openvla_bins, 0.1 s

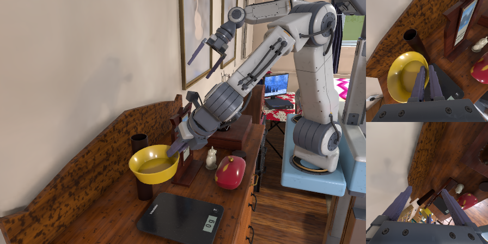R 65 -212 1030, -59 80 9, 81 58 14, 80. L -26 84 714, -45 52 73, 83 -5 55, 10. Camera 554, -4 -92 -38

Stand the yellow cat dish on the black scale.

128 128 128 128 128 128 254 136 145 133 126 134 135 1
